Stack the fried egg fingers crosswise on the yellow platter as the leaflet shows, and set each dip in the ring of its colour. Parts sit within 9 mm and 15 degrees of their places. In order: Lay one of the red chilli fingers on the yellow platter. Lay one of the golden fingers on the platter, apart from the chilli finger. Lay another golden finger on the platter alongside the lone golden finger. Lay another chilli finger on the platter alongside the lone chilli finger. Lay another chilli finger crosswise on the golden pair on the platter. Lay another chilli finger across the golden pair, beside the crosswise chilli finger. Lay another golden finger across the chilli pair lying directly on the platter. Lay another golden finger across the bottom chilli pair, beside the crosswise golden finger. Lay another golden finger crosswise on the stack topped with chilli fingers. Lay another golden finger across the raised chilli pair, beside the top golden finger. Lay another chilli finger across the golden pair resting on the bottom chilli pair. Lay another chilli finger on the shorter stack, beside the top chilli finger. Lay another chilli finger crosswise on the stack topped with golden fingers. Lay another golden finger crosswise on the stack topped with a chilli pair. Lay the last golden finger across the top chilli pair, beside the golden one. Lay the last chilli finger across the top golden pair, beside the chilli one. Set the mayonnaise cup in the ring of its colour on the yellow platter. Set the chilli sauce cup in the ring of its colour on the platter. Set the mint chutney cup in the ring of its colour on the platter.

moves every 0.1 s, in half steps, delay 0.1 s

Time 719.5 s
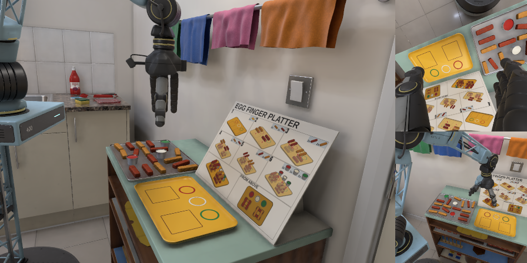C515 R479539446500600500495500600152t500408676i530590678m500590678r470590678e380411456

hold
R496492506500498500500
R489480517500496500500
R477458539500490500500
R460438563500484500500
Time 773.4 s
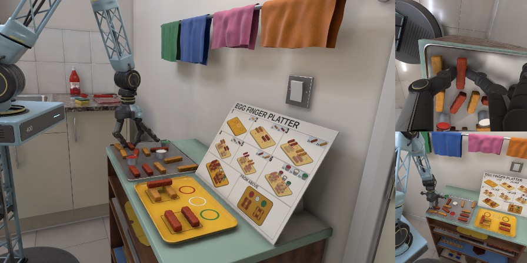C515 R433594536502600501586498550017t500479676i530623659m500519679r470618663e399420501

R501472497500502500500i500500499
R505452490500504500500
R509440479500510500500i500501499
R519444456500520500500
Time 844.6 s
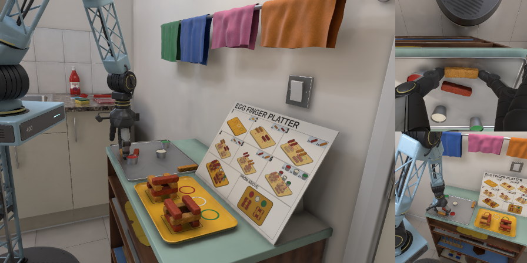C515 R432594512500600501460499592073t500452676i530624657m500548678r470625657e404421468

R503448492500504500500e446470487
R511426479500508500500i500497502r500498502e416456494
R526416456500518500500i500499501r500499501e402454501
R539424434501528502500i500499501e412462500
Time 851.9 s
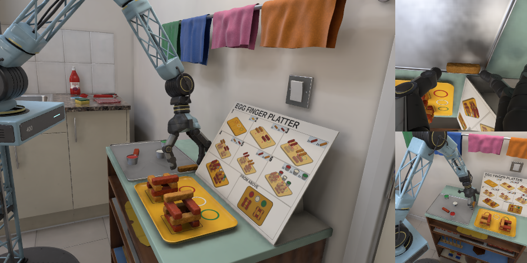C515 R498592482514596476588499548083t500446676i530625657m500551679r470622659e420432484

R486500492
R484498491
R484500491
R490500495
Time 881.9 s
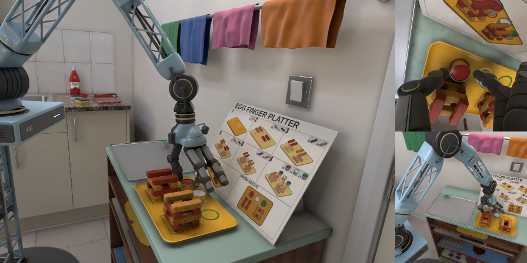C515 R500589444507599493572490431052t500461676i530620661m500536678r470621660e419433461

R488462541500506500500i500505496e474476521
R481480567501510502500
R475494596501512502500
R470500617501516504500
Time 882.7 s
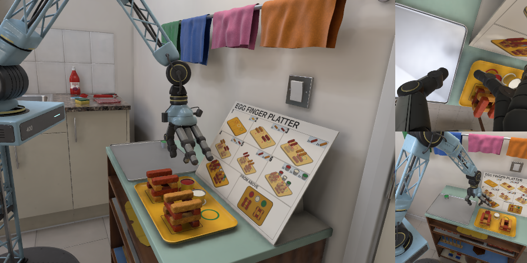C515 R491582475505600493560492421054t500460676i530625657m500538678r470624657e411425479

R466500629503518503500
R465500627503516501500
R464500628503516501500e484498558
R464500628503518503500
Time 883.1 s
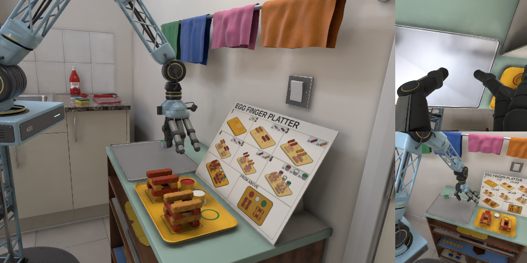C515 R483582502503600494549493413054t500460676i530625657m500538678r470624657e407424494

R465500627503518503500
R465500627503516501500
R467504616503514501500
R474508598503514501500
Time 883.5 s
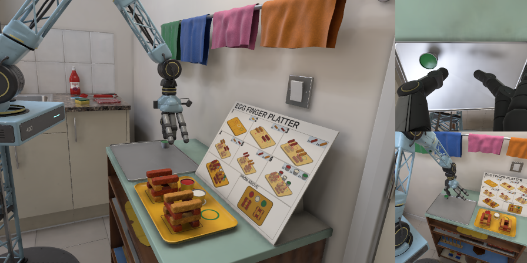C515 R477582525502600495540495408055t500460676i530625657m500538678r470624657e404424506

R482514569503510501500
R488516546503506501500
R495512519
hold
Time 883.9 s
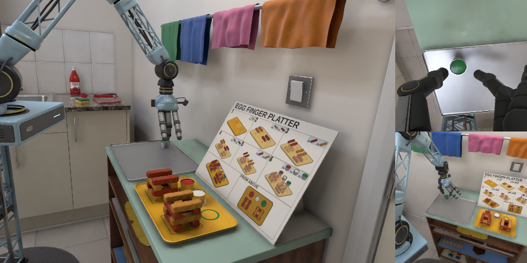C515 R471584544501600496531496405055t500460676i530625657m500538678r470624657e403426515

R500500500502500499500
hold
hold
R500512500
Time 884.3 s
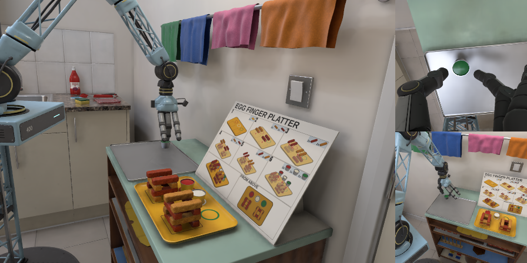C515 R471585544501600497531497405055t500460676i530625657m500538678r470624657e403426515

R500524500
R502534499
R502534499t500502500m500498500
R499526498t500505500m500495500
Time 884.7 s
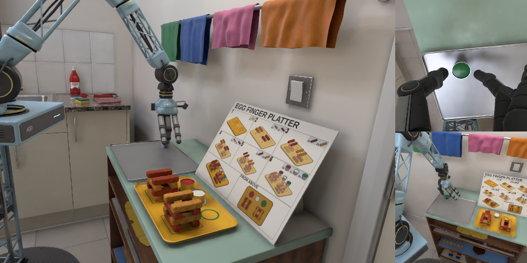C515 R471589545501600497531497405055t500460676i530625657m500538678r470624657e406428516

R499514498
R500504500t500505500m500495500
Rt500506500m500495500
Rt500506500m500495500
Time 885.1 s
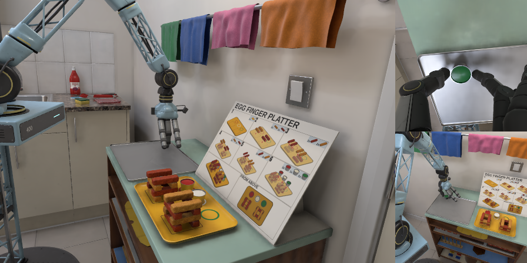C515 R471593544501600497531497405046t500465676i530625657m500533678r470624657e408430518

Rt500506500m500495500
Rt500502499i500498502m500496499r500499500
Rt500501499i500496504r500498502
Ri500495504r500497502
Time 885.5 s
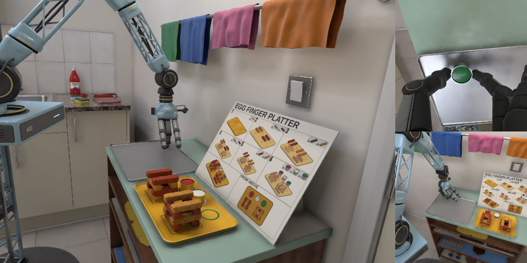C515 R471593544501600497531497405040t500468676i530625657m500531679r470624657e408430518

R499496498r500494505
R499490498i500498502m500497499r500496503
R500482500i500496503
R500472500
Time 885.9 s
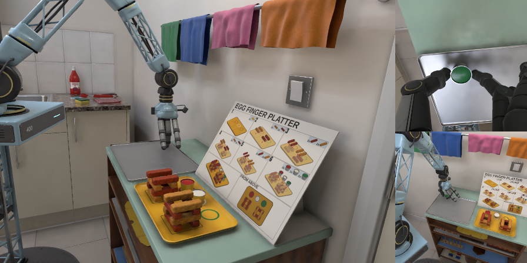C515 R471592544501600497531497405041t500467676i530620661m500531678r470615665e407430517

R503456492i500498502
R507446478500502500500i500499501
R514454454500504500500e485476461
R522474429500506500500i500501499r500505496
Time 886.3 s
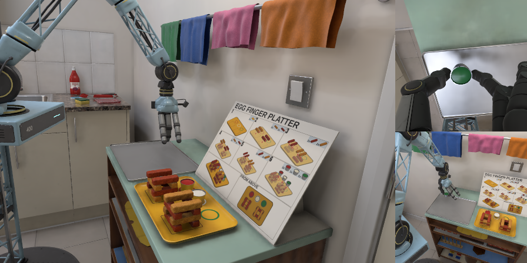C515 R472586543501600497531497405040t500467676i530617663m500530678r470614666e403426514

R531490402500508500500i500501499
R537498385500510500500
R539500378500510500500t500502500i500499501
R540500377498510501500
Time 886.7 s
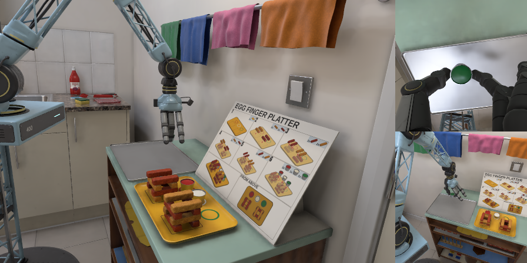C515 R478581525501600497525497403040t500467676i530617663m500530678r470616664e404424505

R541500379498510501500
R540500377500510500500i500501499
R539500378500510500500
R539498378500510500500e523510442
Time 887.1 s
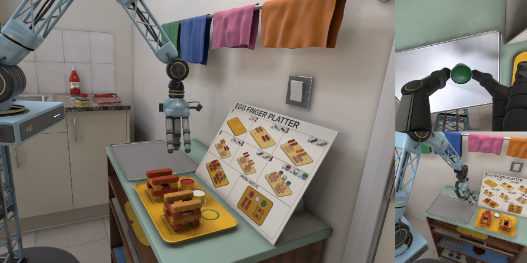C515 R485581503500600497519497402040t500467676i530617664m500530678r470617664e409425494

R539498380499510498500i500499500e524514441
R539500378497510499500
R539500378498510501500
R539500380500510500500
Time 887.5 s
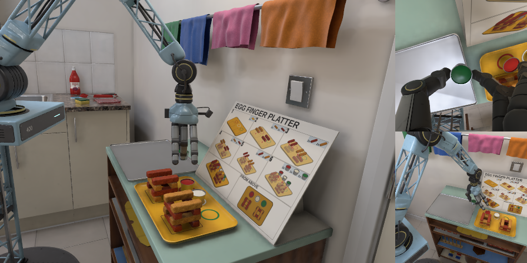C515 R494581475500600497511497401040t500467676i530616664m500530678r470617664e414427483

R540500377499510498500
R540500375499510498500
R539500380499510498500
R539500378500510500500
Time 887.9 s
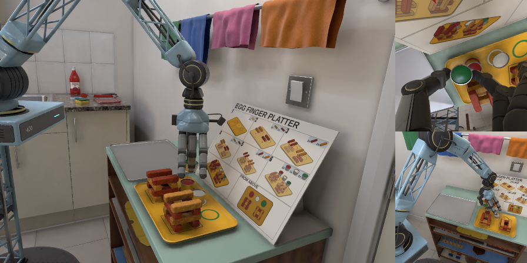C515 R503581450500600497505497400040t500467676i530616664m500530678r470617664e420432472

R539500378500510500500
R537504380497510499500e527540438
R535516390497508499500e528544440
R530526405499508498500e529546448
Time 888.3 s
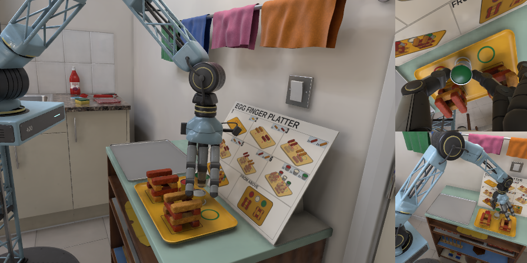C515 R511581426499600497498497400040t500467676i530616664m500530678r470617664e426440460

R522530434
R515524460499504498500
R506512483
R502504495
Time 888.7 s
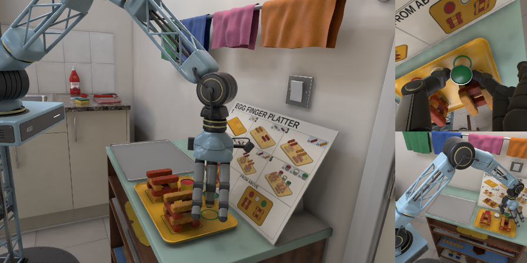C515 R515586411499600497494497400040t500467676i530616664m500530678r470617664e431448452

hold
hold
R498508501
R496518501
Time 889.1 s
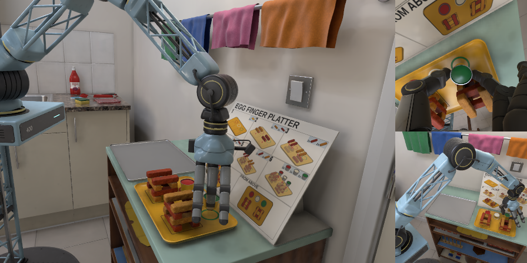C515 R516587410500600497493497400040t500467676i530616664m500530678r470617664e432449451

R496526501
R498524501i500499501m500498500r500502498
R498516501t500501500i500500501m500499500r500501499
R500508500t500499500i500500499m500501500r500501500
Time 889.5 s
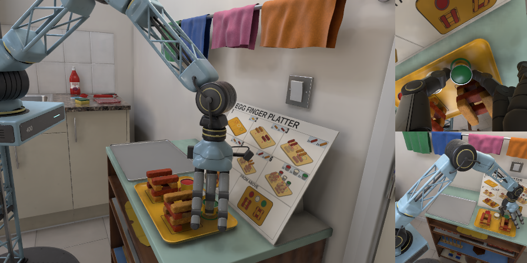C515 R515592410500600497493497400040t500467676i530616664m500531678r470616665e433450451

Ri500500499
Rt500498500m500501500
Ri500501499m500501500r500501499
Rt500497500m500503500
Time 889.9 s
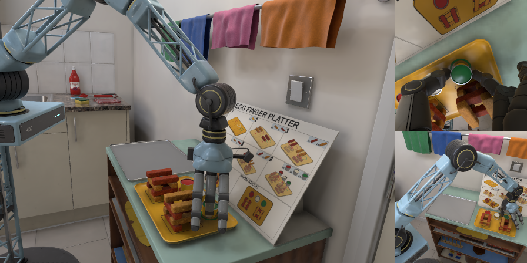C515 R516593410500600497493497400043t500466676i530616663m500532678r470616664e433451451

Rt500495500i500503498m500505500r500502499
Ri500505497r500505496
R498490501i500506496r500506495
R498474501t500499500i500505496m500500499r500505495
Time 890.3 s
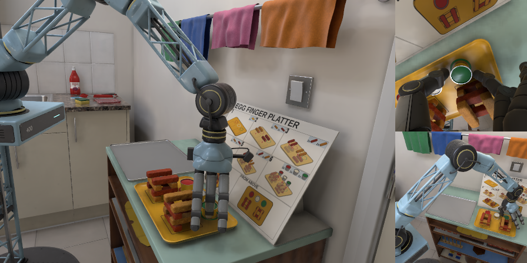C515 R516593410500600497493497400051t500462676i530620661m500536678r470619662e433451451

R496446501t500497500m500503500r500504496
R494424500t500493500i500502498m500506500
R484402504t500490499m500510500
R475392508t500488500i500501499m500511500
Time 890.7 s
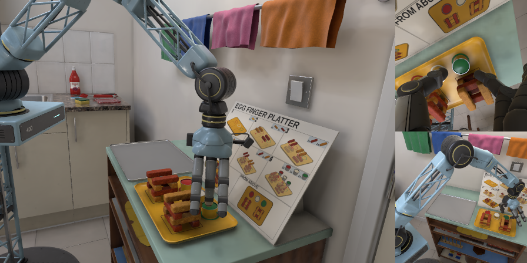C515 R515581410500600496493497400059t500458676i530624658m500540678r470624657e430446452

R464388512503500501500t500488500m500512500
R456388513t500488500m500512500
R449390511t500488500m500512500
R447392514503498501500t500491500
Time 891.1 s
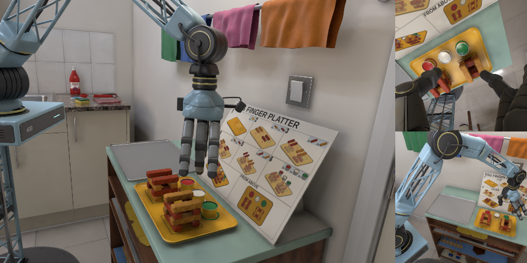C515 R507558412501600497493497400086t500445676i530624657m500554678r470624657e417433456

R447412514
R449434511503500503500
R453466512
R459488510503500501500
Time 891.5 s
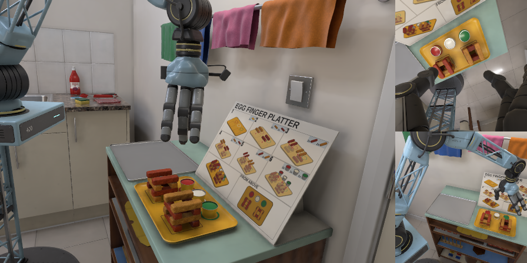C515 R497542415500600499493499400099t500438676i530624657m500560678r470624657e403422460

R471508507
R482516503503500501500
R493514503
R498506501
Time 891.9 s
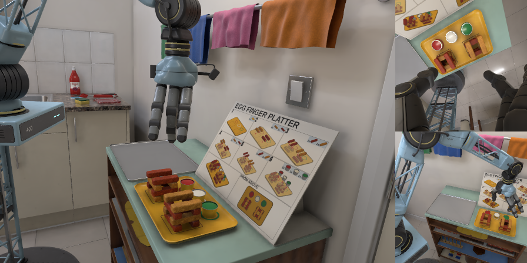C515 R491543416500600500493500400099t500438676i530624657m500560678r470624657e399419461

hold
hold
R500500500
hold
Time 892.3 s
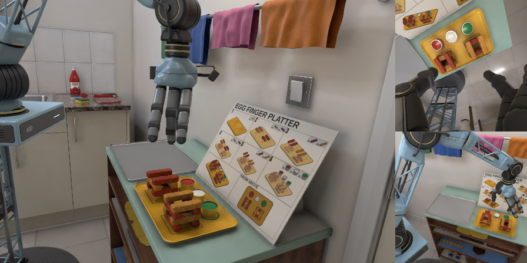C515 R491544417500600500493500400099t500438676i530624657m500560678r470624657e399419461

hold
hold
hold
hold
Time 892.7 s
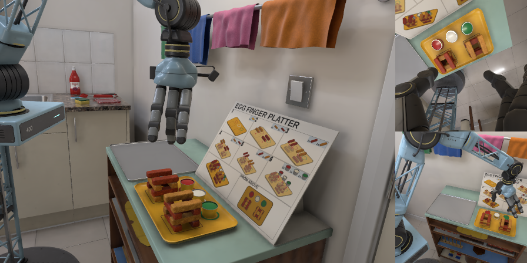C515 R491544417500600500493500400099t500438676i530624657m500560678r470624657e399419461

done
